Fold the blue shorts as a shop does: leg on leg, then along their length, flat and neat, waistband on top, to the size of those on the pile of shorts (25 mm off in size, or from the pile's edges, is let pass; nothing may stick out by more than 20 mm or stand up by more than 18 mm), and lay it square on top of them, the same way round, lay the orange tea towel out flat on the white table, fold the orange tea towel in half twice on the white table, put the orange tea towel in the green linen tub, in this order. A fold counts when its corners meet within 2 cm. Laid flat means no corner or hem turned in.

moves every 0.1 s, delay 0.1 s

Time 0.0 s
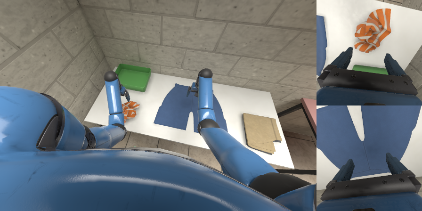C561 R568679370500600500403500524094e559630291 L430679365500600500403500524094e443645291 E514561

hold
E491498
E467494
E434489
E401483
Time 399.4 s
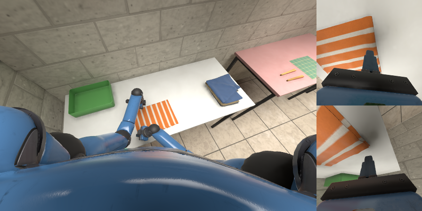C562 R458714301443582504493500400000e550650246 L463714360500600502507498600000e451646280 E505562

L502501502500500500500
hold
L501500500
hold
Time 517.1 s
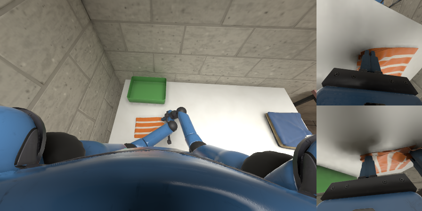C562 R507731339443582505491500400000e550647266 L502732307469595500405469500005e460648263 E505562

hold
hold
L499498500
L499495500
L500494501
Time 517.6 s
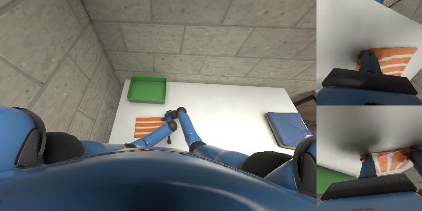C562 R507731339443582505491500400000e550647266 L502732307469595499405469500005e460648263 E505562

L500494501501500500510
L500495501501500500503
L501497501500500500515
L504498501
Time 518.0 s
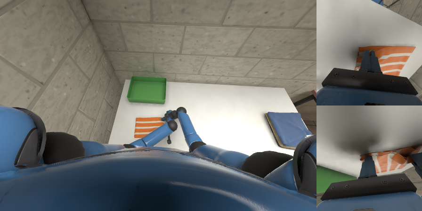C562 R507731339443582505491500400000e550647266 L502729307469595500405469500006e459648262 E505562

L507499501500500500521
L508500500
L507500500500500500522
L505500500
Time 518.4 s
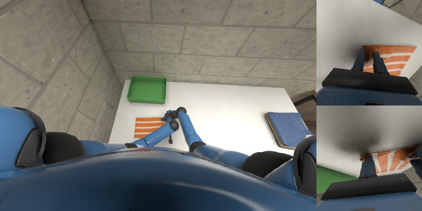C562 R507731339443582505491500400000e550647266 L505729307469595500405469500035e461648263 E505562

L502501500
L500503500
L500503501
L500502501
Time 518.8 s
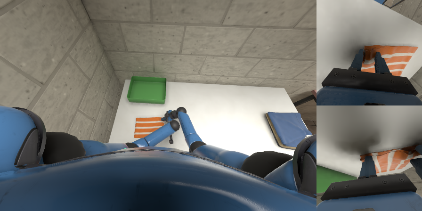C562 R507731339443582505491500400000e550647266 L506730307469595500405469500036e462648264 E505562

hold
hold
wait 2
L501502500500500497500
L501503500500501493500
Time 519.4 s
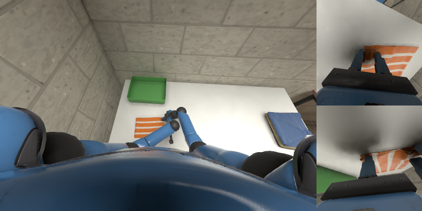C562 R507731339443582505491500400000e550647266 L506730307469595500405469500036e462648264 E505562

L500504501500501494500
L499504501500500496500
L497502501
L495501501500500499500
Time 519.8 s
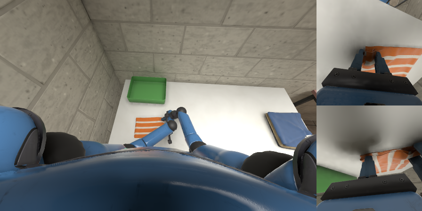C562 R507731339443582505491500400000e550647266 L506732307477597500403477500036e459648263 E505562

L495500501
L494500501
L494500501
L495500500
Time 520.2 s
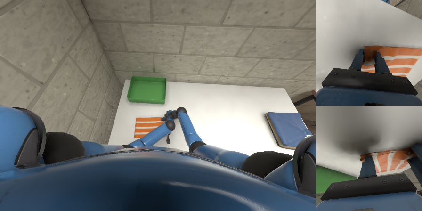C562 R507731339443582505491500400000e550647266 L503732308478597500403478500036e457649262 E505562

L496500500
L497500501
hold
hold
